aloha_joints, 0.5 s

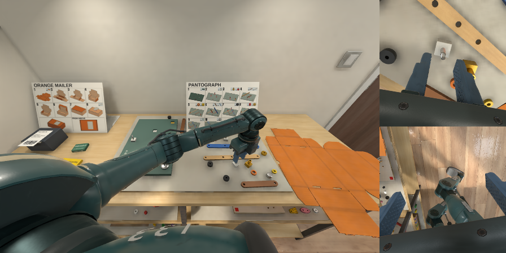R joints 86 109 -74 131 -81 98 -100, 247 -431 215, 0 0 -100, -84 -55 0, 110. L joints 62 -1 -59 65 50 -102 105, 516 -26 73, 1 -1 -100, 78 -63 1, 32. Torso joints 411. Base. Camera 108 34 530, 72 31 -63, 40 -92 0
[1.074, -0.020, -1.032, 1.142, 0.871, -1.779, 1.835, 0.29, 1.503, 1.908, -1.296, 2.292, -1.412, 1.712, -1.752, 1.00, 0.411, 0.000, 0.000, 0.000]

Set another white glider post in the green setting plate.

[1.034, -0.012, -1.077, 1.088, 0.859, -1.686, 1.809, 0.29, 1.502, 1.908, -1.297, 2.292, -1.413, 1.710, -1.752, 1.00, 0.411, 0.000, 0.000, 0.000]
